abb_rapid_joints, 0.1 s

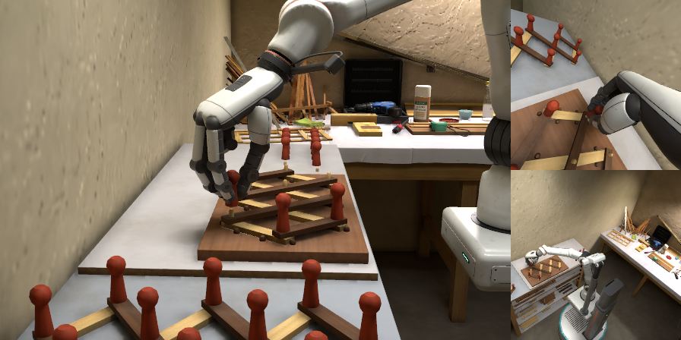R joints -28 12 97 -8 37 -13, 631 327 95, 4 0 -100, 87 50 3, 5, tips 21 52 176, 33 78 178, 9 78 177, -14 61 79, -31 59 72. Torso joints 401. Base. Camera 543 1243 363, 5 -97 -25, -100 -5 -1
MoveAbsJ [-27.8,12.4,96.5,-8.4,37.1,-12.8], vmax, fine, tool0;
g_MoveTo 5.0;
Set_thumb [21.4,51.8,176.0];
Set_index [33.4,77.9,178.0];
Set_middle [8.6,78.4,177.3];
Set_ring [-14.3,60.7,79.4];
Set_little [-31.2,59.1,72.2];
Set_torso [401.5];
Set_base [0.0,0.0,0.0];

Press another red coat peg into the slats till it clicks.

MoveAbsJ [-27.3,13.5,95.2,-6.8,38.9,-14.8], vmax, fine, tool0;
g_MoveTo 0.0;
Set_thumb [24.6,75.9,167.2];
Set_index [30.2,63.7,172.2];
Set_middle [8.3,67.6,171.9];
Set_ring [-14.9,60.5,79.5];
Set_little [-30.6,59.0,72.3];
Set_base [-0.1,0.0,0.0];
